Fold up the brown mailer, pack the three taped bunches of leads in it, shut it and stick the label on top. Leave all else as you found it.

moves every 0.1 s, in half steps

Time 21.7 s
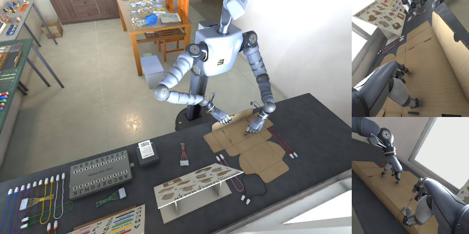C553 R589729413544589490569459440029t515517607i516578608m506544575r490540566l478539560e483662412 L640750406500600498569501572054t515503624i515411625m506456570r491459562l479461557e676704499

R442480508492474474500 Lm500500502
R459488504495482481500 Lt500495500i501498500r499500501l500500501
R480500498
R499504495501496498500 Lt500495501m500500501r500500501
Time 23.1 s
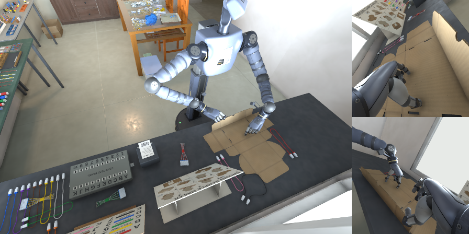C553 R581726415555583492570450450029t516516607i516578608m506544575r490540566l478539560e469660424 L641750406500600498569501572054t516503624i515411625m506456573r490460565l478461559e676704499

Re486522524
R504504493e489522523
Re490524524
Re490524524
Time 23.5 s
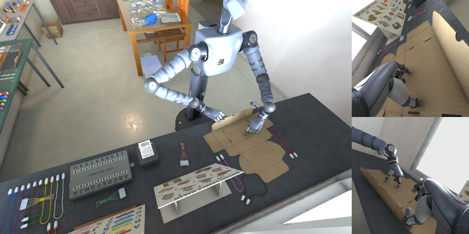C553 R581727415554584493570450450029t516516607i516578608m506544575r490540566l478539560e466665429 L640750406500600498569501572054t516503624i515411625m506456573r490460565l478461559e676704499

Re489524526
Re491524527
Re490526529
Re493526528
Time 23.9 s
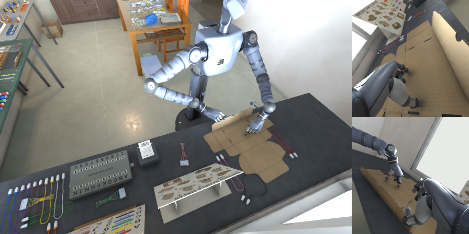C553 R581727415554584493570450450029t516516607i516578608m506544575r490540566l478539560e464670435 L640750406500600498569501572054t516503624i515411625m506456573r490460565l478461559e676704499

Re493526528
Re495524527
R504504493e495524527
Re498524527
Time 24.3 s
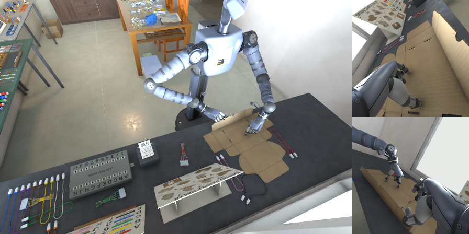C553 R581727415555584493570450450029t516516607i516578608m506544575r490540566l478539560e463675441 L640750406500600498569501572054t516503624i515411625m506456573r490460565l478461559e676704499

Re498524527
Re498524527
Re499524525
Re501522526
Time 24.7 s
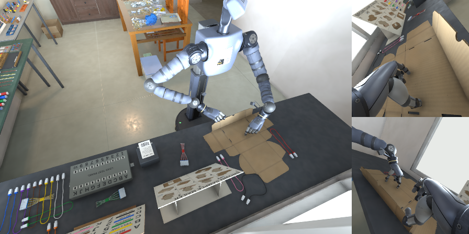C553 R581727415555583493570450450029t516516607i516578608m506544575r490540566l478539560e463680446 L640750406500600498569501572054t515503624i515411625m506456573r490460565l478461559e676704499

Re501522526
Re503522527
Re503524527
Re504522525
